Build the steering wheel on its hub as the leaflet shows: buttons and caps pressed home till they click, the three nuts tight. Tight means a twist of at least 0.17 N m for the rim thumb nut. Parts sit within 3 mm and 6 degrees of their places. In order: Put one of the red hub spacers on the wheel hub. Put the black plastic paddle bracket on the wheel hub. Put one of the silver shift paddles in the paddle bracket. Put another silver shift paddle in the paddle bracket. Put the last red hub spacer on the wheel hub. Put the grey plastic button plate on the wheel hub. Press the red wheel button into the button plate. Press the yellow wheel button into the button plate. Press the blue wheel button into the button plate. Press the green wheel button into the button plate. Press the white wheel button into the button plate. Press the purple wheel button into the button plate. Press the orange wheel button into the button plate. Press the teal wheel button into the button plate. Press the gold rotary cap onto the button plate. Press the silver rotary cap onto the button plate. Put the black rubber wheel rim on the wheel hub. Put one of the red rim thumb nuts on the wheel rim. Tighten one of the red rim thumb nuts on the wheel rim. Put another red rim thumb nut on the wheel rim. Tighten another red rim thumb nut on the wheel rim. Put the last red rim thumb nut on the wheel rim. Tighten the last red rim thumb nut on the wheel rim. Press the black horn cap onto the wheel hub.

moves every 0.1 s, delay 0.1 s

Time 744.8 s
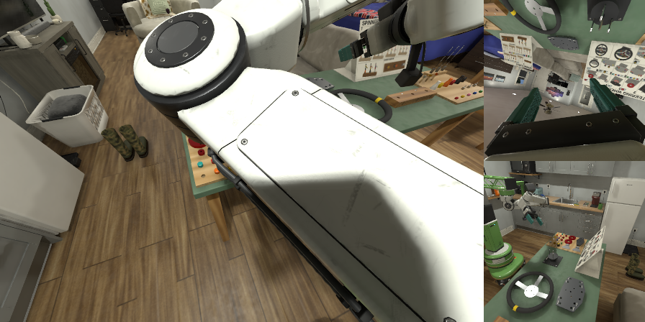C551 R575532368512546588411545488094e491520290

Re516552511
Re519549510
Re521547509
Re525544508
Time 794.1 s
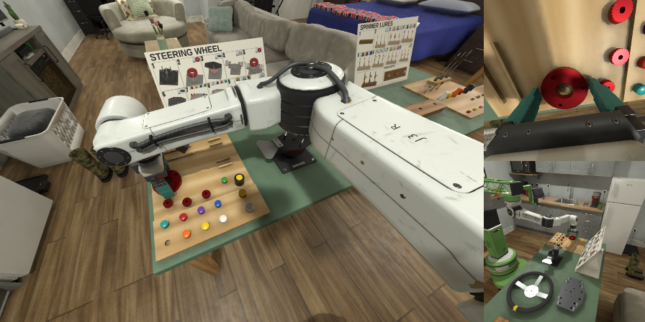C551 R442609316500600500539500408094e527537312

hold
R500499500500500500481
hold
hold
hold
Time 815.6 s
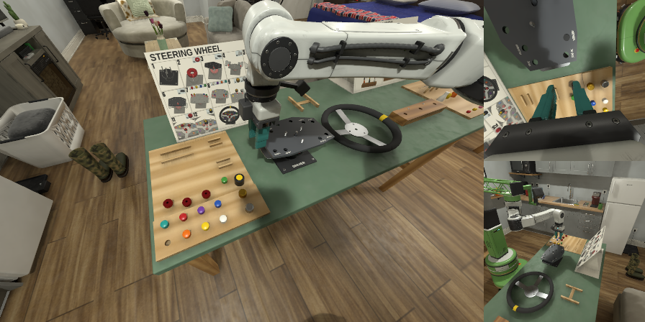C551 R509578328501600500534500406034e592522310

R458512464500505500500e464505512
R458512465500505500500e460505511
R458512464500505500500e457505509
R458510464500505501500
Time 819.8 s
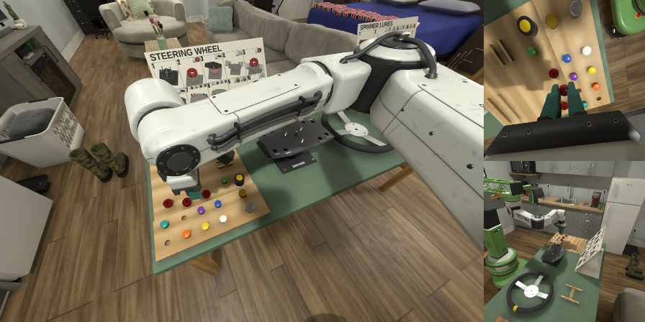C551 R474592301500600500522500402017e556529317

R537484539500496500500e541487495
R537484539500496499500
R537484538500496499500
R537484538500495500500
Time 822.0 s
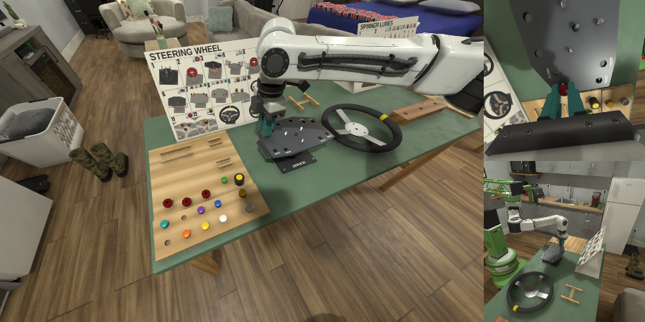C551 R519585347501600500538500408017e595526309

R500504500
R500504500
R500504500
R500504500
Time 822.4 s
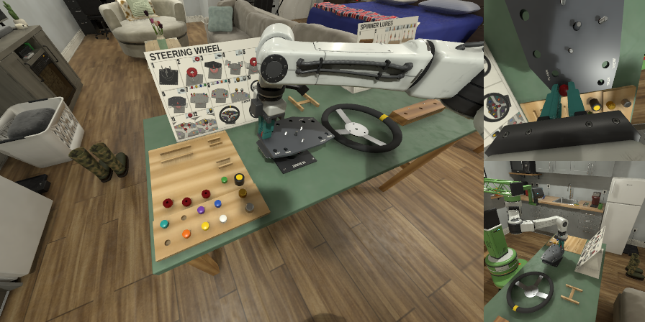C551 R518588347501600500538500408017e595527309

hold
hold
R500500499
R500498499500500501515
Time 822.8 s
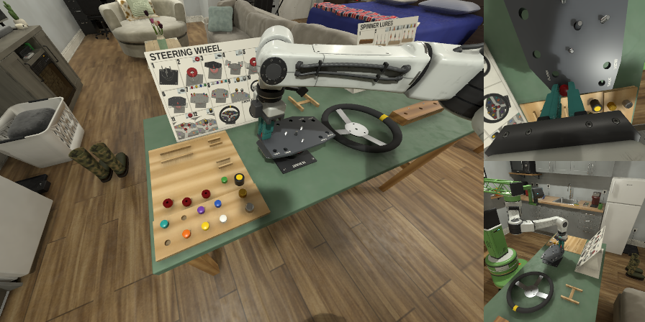C551 R518589347501600500538500408017e595528309

R500498499500500501512
hold
R500500500
hold
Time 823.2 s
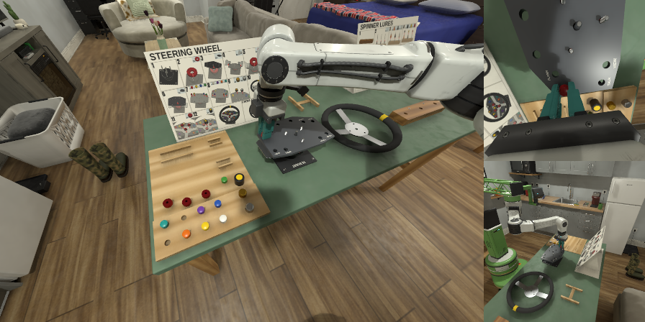C551 R518588347500600500538500408017e595528309

hold
R500498500
R500491499
R498483496
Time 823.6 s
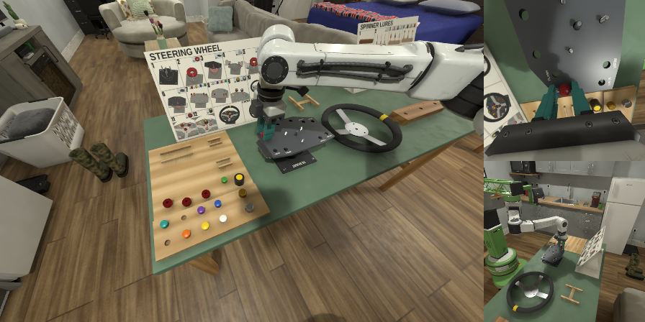C551 R518588347500600500538500408029e595528309

R490480484
R481483471500500500505e494486502
R475493460
R472502455
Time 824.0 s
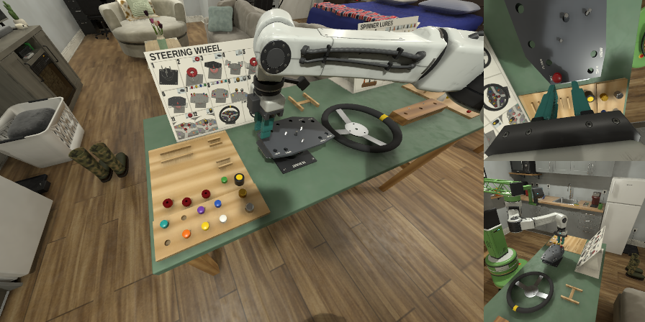C551 R516582343500600500538500408029e595523309

R470508453
R470510453
R471512453e476504509
R471512453e473504508
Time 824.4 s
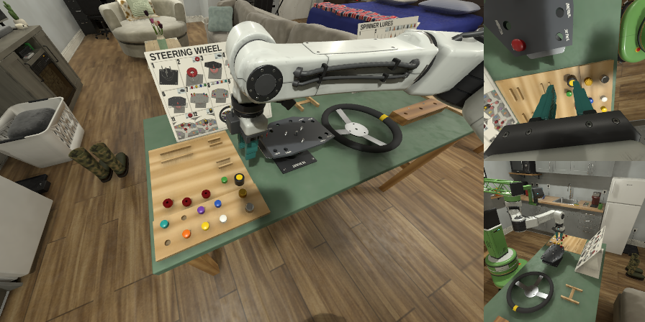C551 R502583322500600501538501408034e588525312

R471512453e470507509
R471513453e465510508
R470510454e462507508
R471513454e458508506
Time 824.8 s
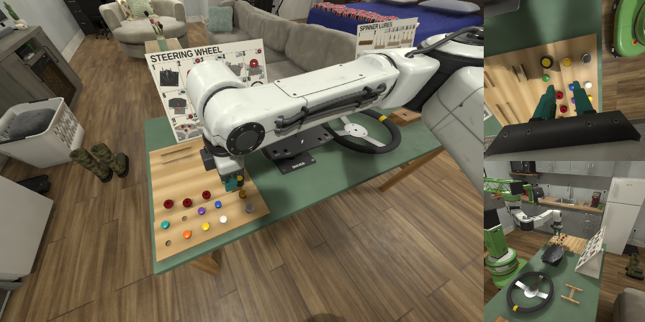C551 R490589302500600501538501408034e575528315

R473512458
R478514463
R486515477
R493514489
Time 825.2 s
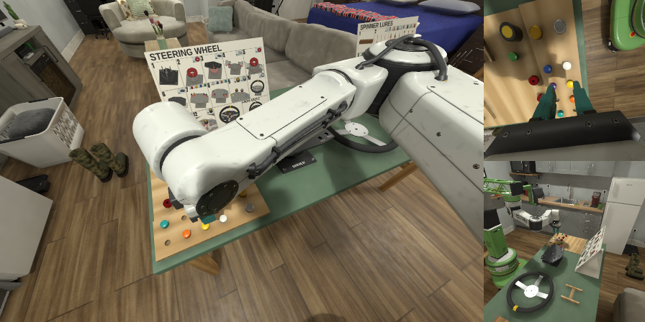C551 R479594285500600500538500408034e558531317

R498509497
R499504499
hold
hold
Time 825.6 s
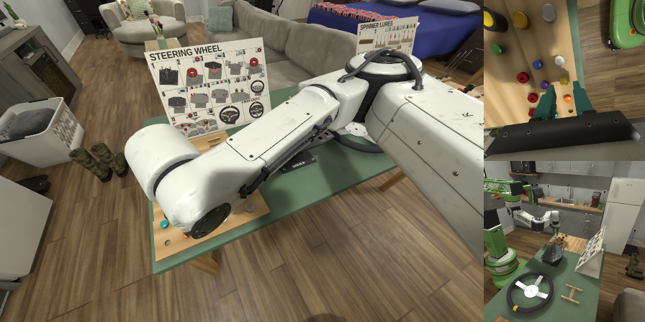C551 R477599282500600500538500408034e555534317

hold
R501505500
R501511500
R501516500
R500517500
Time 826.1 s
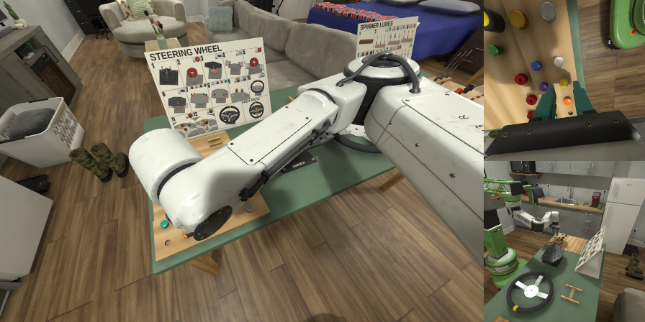C551 R477601282500600500538500408034e556536317

R500515500
R500511500
R500506500
hold
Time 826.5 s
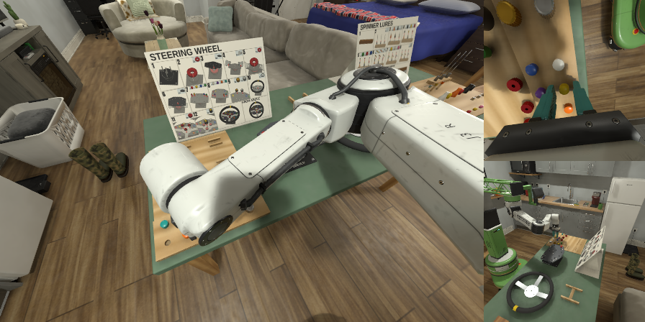C551 R477607282500600500538500408034e556540316

hold
R501500500500499500478
hold
R500499500500500500500
hold
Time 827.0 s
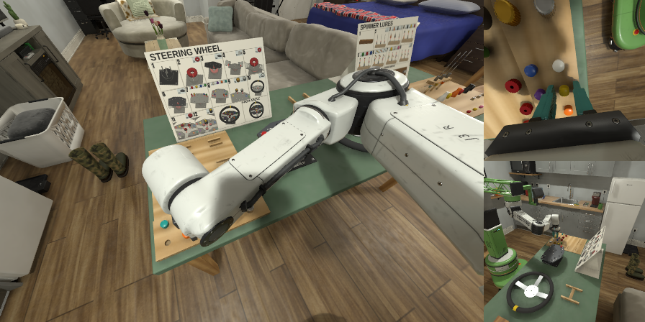C551 R477608282500600500539500408034e556540316

hold
hold
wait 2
R500498500
R500491500500500500490
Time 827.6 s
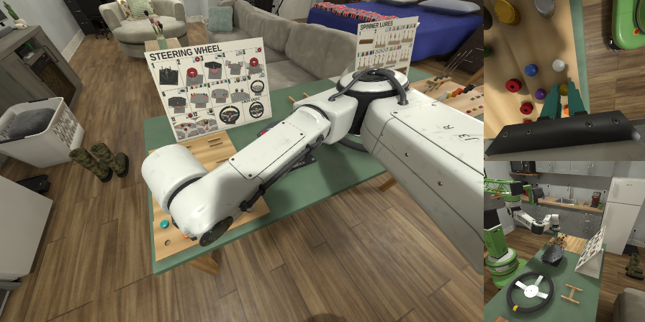C551 R477608282500600500539500408018e556540316

R502481502
R507471510e512478502
R514465520e521472501
R522469532
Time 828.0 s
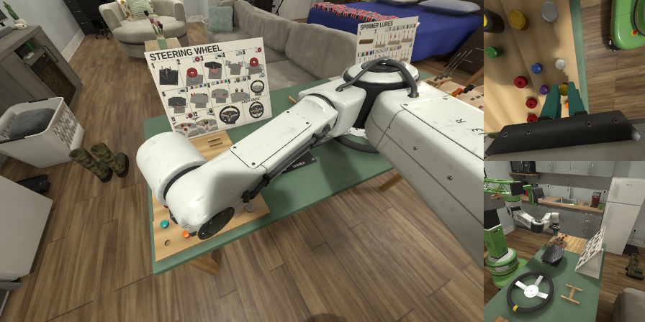C551 R478601284500600500539500408018e558535317

R528477540
R530481545
R530482546
R531482546e535487491
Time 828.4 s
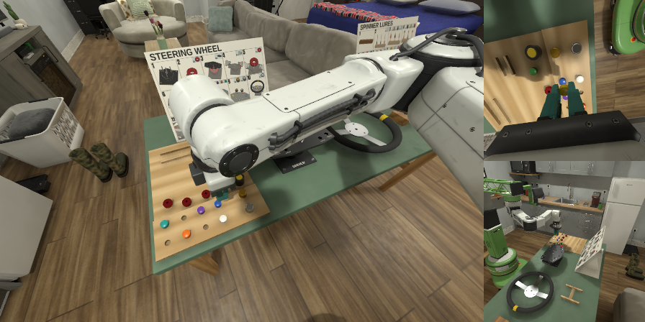C551 R489590299500600500539500408017e574528316

R531482545e533485490
R531483545
R531484546
R531486546
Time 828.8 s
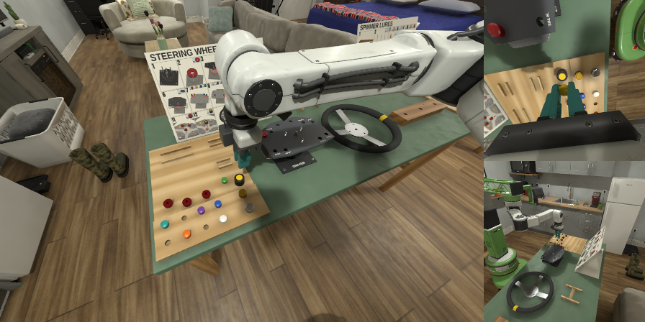C551 R502583318500600500539500408017e588523311

R531490547
R532495547e515498493
R532499546e511500495
R528505541e507504497
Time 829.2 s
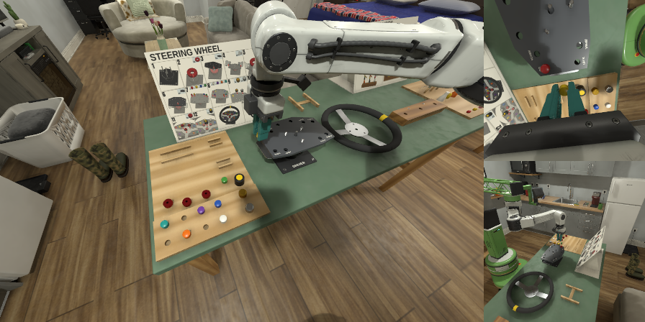C551 R515578338500600499539500408017e596522308

R522512533e503506499
R513515520e501509500
R506514509e501509500
R501510502
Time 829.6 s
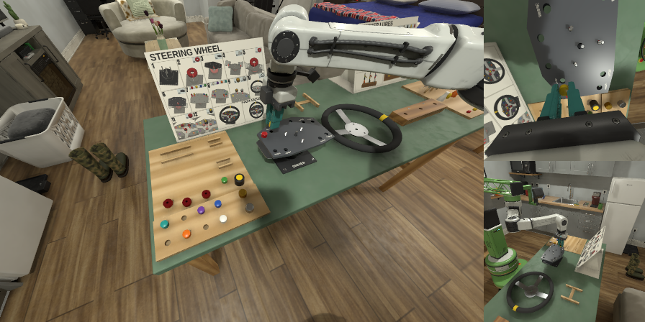C551 R525582352500600500539500408017e598524307

R500505500
hold
hold
R500500500
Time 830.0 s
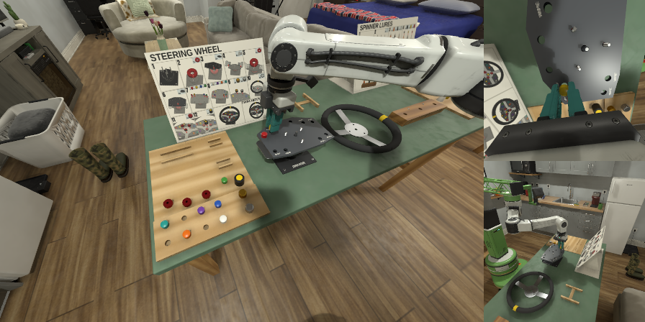C551 R525585353500600500539500408017e598526307

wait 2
R500501500
R500503500
R501505499
R501505499
R500504500
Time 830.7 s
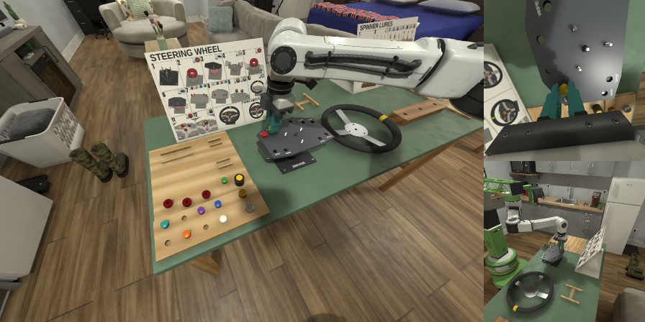C551 R525587353500600500539500408017e598527307

R500504500
R500504500
R500504500
R500505500
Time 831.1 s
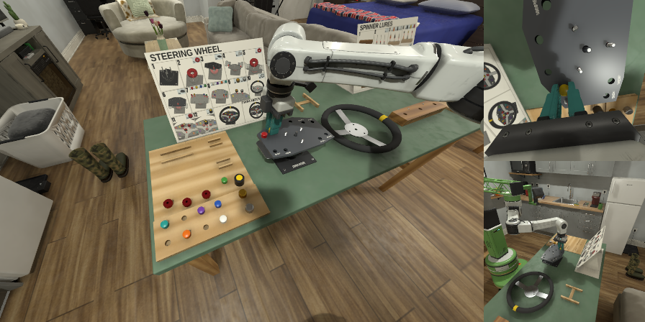C551 R525588353500600500539500408017e598528307

hold
hold
hold
R501501499
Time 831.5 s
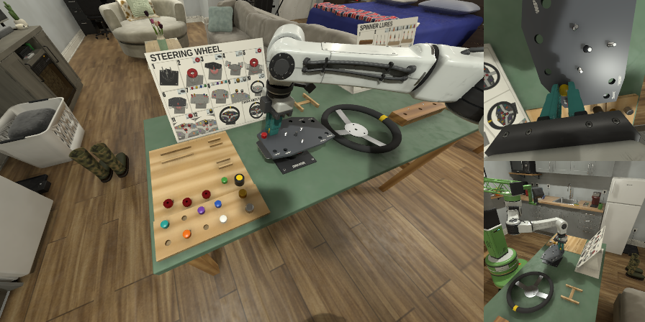C551 R525589353500600500539500408017e598529307

R501499499500500500514
R501499499500500500512
R500500500
R500500500
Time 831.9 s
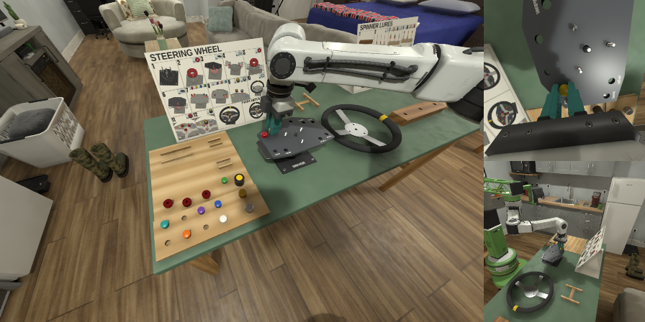C551 R525589353500600500539500408017e598529307

hold
hold
R500498500
R499490499
R497482495
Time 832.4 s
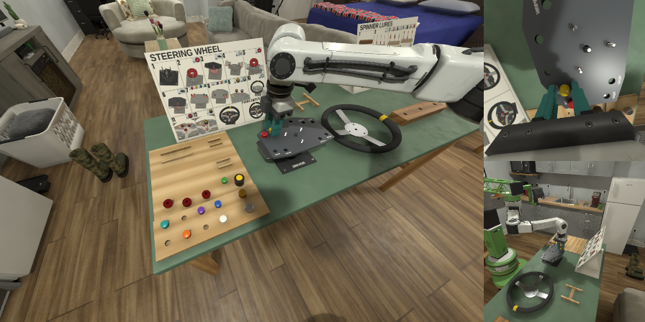C551 R525589353500600500539500408029e598529307

R488480483e497485501
R478484470500500500505
R470492460
R467500455
